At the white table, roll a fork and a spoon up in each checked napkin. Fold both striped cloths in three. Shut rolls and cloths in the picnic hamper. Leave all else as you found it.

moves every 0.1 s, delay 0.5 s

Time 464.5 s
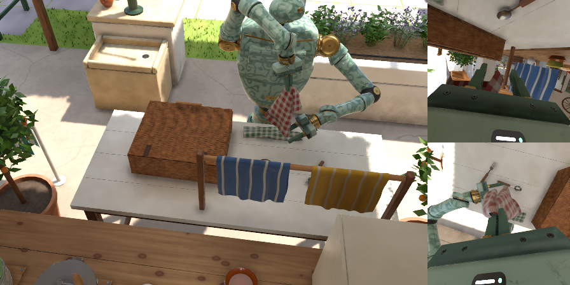C547 R575763573517597482407509465002e525700643 L578826565413537468534499406050e686808622

hold
L500500501500500500495
L500499501
L500499501500500500495
hold
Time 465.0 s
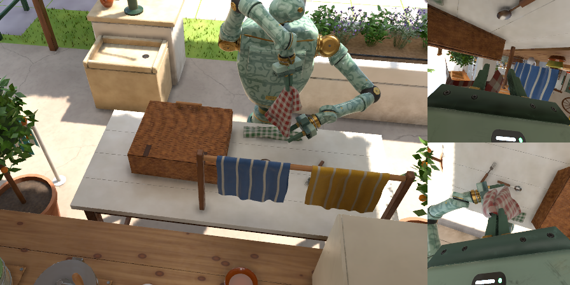C547 R575763573517597482407510465002e525700643 L578826565413537468534500406035e686808622

L500500500500500500495
hold
L500499500500500500495
hold
L500499501500500500495
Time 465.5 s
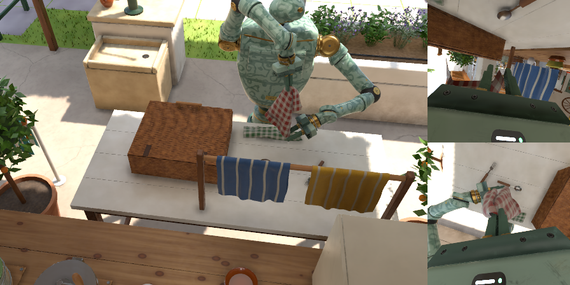C547 R575763573517597482407509465002e525700643 L578826565413537468534500406025e686808623

L500500501
L500500500500500500497
hold
L500499501500500500497
hold
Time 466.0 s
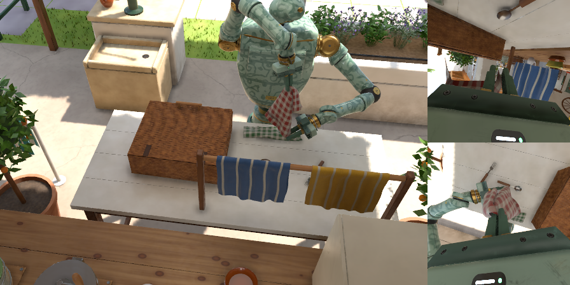C547 R575763573517597482407509465002e525700643 L578826565413537468534500406015e686808623

hold
hold
hold
L499500500500500500505
hold
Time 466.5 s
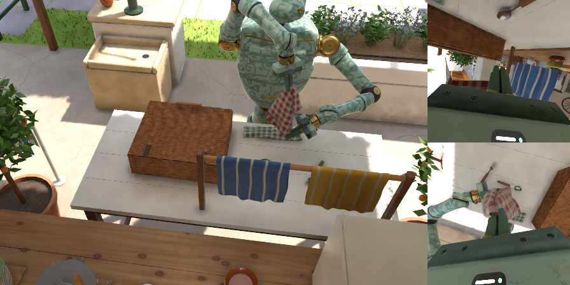C547 R575763573517597482407509465002e525700643 L578826565413537468534500406002e686808623

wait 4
L506495500497502497500
L512490500495504494500
L517483500493507492500
L520479500491509490500
L521475500490509489500
L521473500490509489500
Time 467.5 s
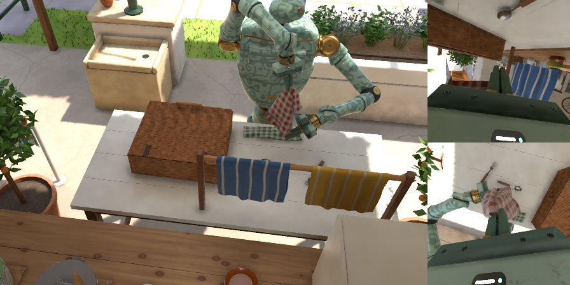C547 R575763573517597482407509465002e525700643 L578826565413537468534500406002e686808622

L520471500491509488500
L518470500490509488500
L517468501490509489500
L516467501491509489500
L515466501491510489500
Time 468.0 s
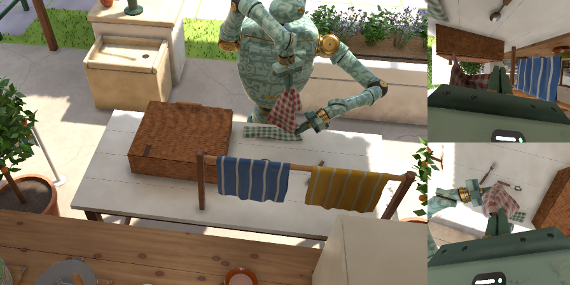C547 R575763573517597482407510465002e525700643 L587817564416547473521481404002e692798622

L513464501490510489500
L512462501490509489500
L512460502490509489500
L512458502491508489500
L511458502491508490500
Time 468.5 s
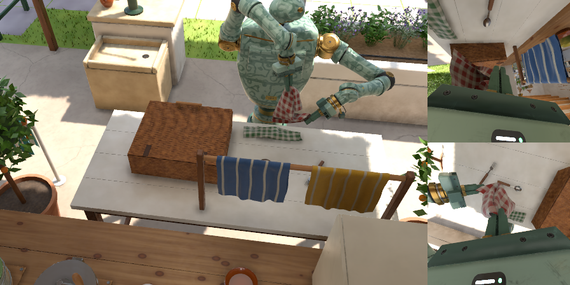C547 R575763573517597482407509465002e525700643 L598800564423560477498462408002e696785620

L510458502491508490500
L509458502492508490500
L508457503492507491500
L507457503492507491500
L506459503493507491500
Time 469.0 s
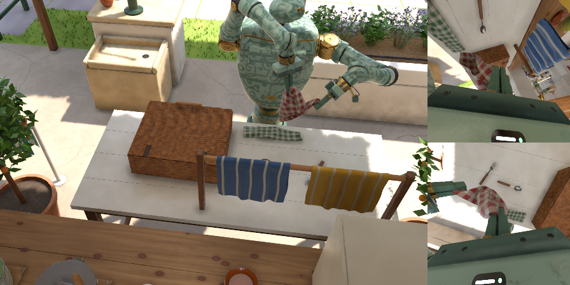C547 R575763573517597482407509465002e525700643 L605779565433571477474449418002e694774615

L505462502493506492500
L503471502495504495500
L502481502497503497500
L501491501
L500497500
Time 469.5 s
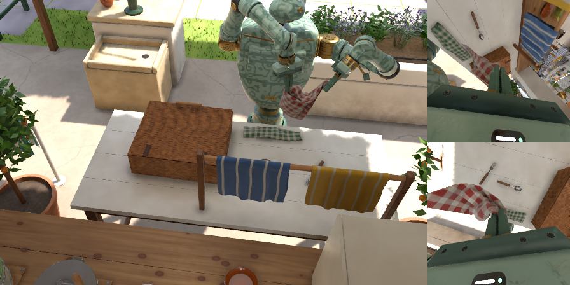C547 R575763573517597482407509465002e525700643 L610755566443578474453444432002e688759609

hold
hold
hold
hold
hold
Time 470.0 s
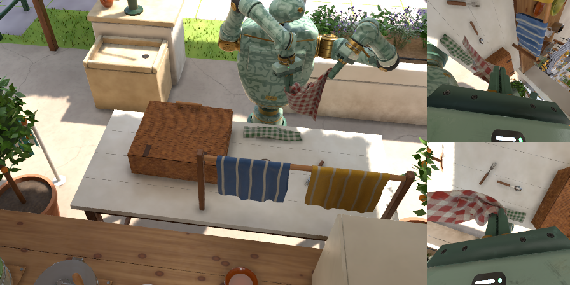C547 R575763573517597482407509465002e525700643 L612742566449581472443443441002e684748608

hold
hold
hold
hold
hold
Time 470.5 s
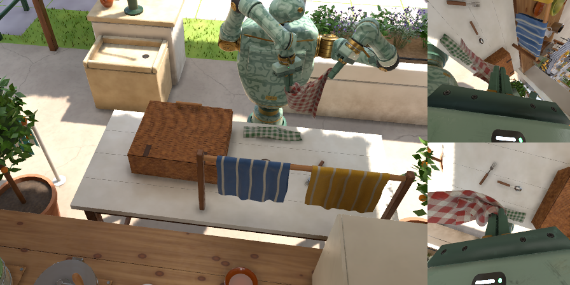C547 R575763573517597482407510465002e525700643 L612741566449581472443443441002e684748608

hold
hold
hold
hold
hold
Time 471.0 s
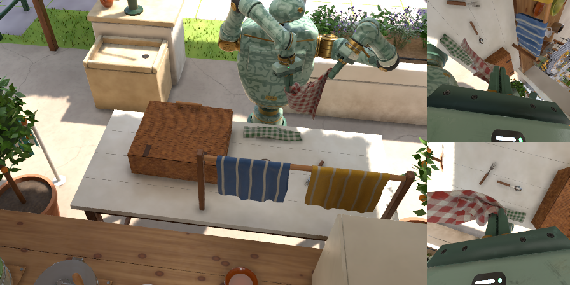C547 R575763573517597482407510465002e525700643 L612742566449581472443443441002e684748608

hold
hold
hold
hold
hold
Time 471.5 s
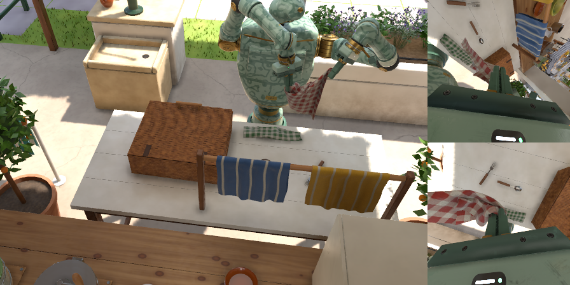C547 R575763573517597482407510465002e525700643 L612742566449581472443443440002e684748608

hold
R498497502499497500540
R495494505498494499540
R492492507497491499540
R490491507496489498512e476496504 L500499501499500499500
R491493507496489498500e473497503
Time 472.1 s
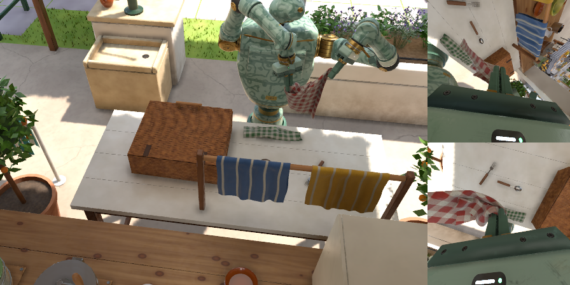C547 R575763573517597482407509465002e525700643 L612742566449581472443443440002e684748608

R491496507496489498500e476498504
R492499507495489497500
R493502507494489497500 L500500501
R493506507494489497500
R494508507494490497500
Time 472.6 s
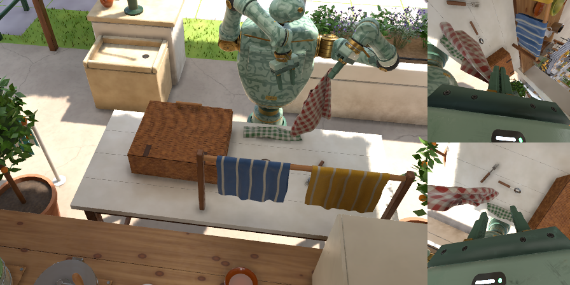C547 R572760575521596480412509453049e518698645 L612741566449581472443443441002e684748608

R494510507494490497500
R495511507494489497500
R497512506495489496500
R498512505495490496500
R499513505494490496500
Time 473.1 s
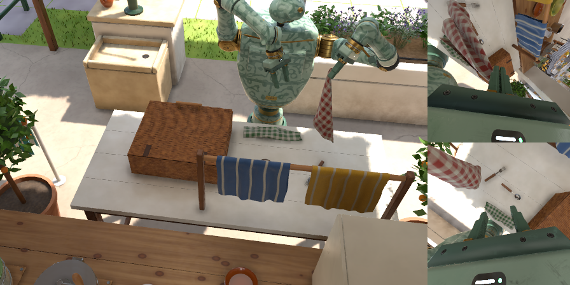C547 R567760579530592476425507434049e505698647 L612741566449581472442443441002e684748608

R501513505493491496500
R503513504493491496500
R504514503493491495500
R504516502493491495500
R504517503493491495500
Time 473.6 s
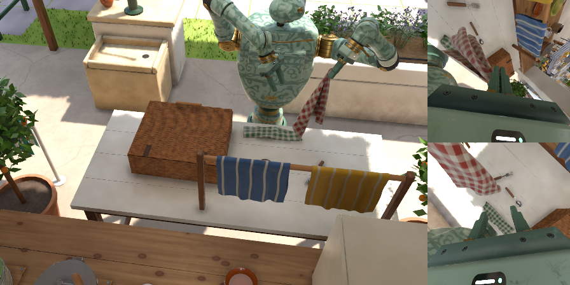C547 R565767582541587473440504420049e494700647 L612742566449581472442443441002e684748608

R505517503493492495500
R506516502494492496500
R505512501495494497500
R503508501497496498500
R501504501
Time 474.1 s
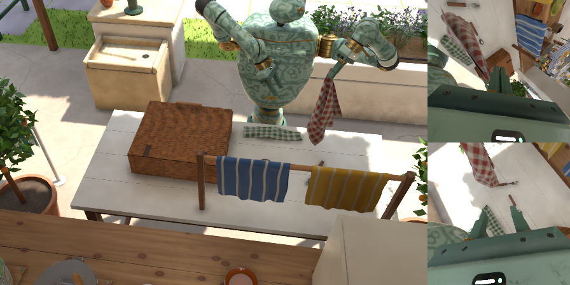C547 R567775583553580471455497411049e486705644 L612742566449581472442443441002e684748608

hold
hold
hold
hold
hold
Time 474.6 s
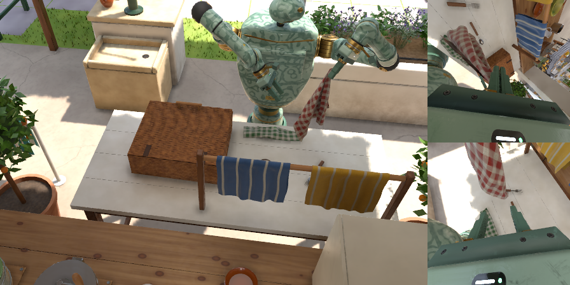C547 R569783584561573470466490406049e483710638 L612742566449581472442443441002e684748608

hold
hold
hold
hold
hold
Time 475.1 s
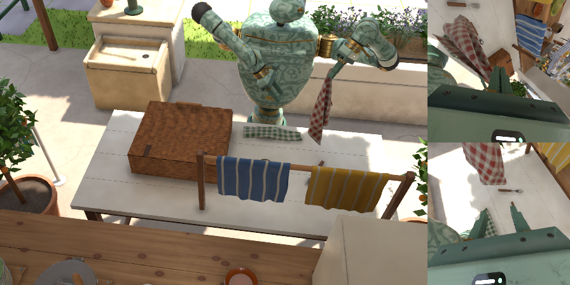C547 R569783584562573471467490406049e483710638 L612742566449581472442443441002e684748608

hold
hold
hold
hold
hold
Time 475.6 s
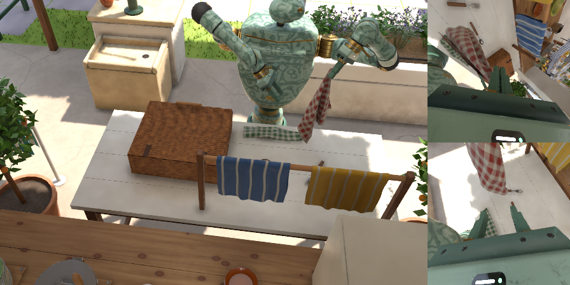C547 R569783584562573471467490406049e483710638 L612742566449581472442443441002e684748608

hold
hold
hold
hold
hold
